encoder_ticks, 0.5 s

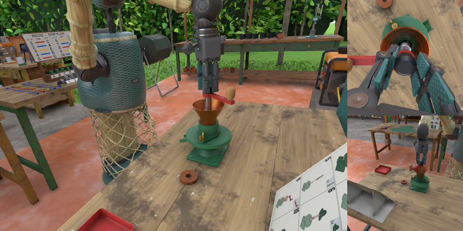R joints 140 14 22 78 -26 -68 -36, 860 -195 266, 0 1 -100, -82 58 0, 33. Torso joints 506. Base. Camera 1207 -730 453, -63 66 -41, 74 66 -8
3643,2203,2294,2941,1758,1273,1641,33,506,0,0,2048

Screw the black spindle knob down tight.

3673,2086,2132,2941,1958,1313,2275,0,505,0,0,2048
